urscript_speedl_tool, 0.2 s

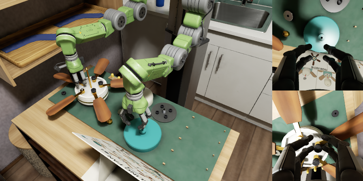R -317 677 780, 0 100 0, -56 0 83, 21, tips 18 -19 146, 18 18 147, -18 21 147, -18 -19 147. L -20 647 495, 0 100 0, 92 0 -40, 31, tips 19 23 146, 18 -24 147, -18 -23 146, -18 24 147. Base. Camera 786, -2 69 72, 100 3 0

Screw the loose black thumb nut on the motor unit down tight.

speedl(in_tool([-0.005, 0.029, -0.004, -0.02, 0.00, 1.96]), a=5) # right
rq_move(235) # right
set_thumb([0.000, 0.022, -0.010]) # right
set_index([0.000, -0.043, -0.020]) # right
set_middle([0.000, -0.043, -0.018]) # right
set_ring([0.000, 0.047, -0.023]) # right
speedl(in_tool([-0.001, 0.001, 0.001, 0.00, 0.00, 0.00]), a=5) # left
rq_move(192) # left
set_thumb([0.000, 0.000, 0.000]) # left
set_index([0.000, 0.000, 0.000]) # left
set_middle([0.000, 0.000, 0.000]) # left
set_ring([0.000, 0.000, 0.000]) # left
set_base([0.000, 0.000, 0.00])
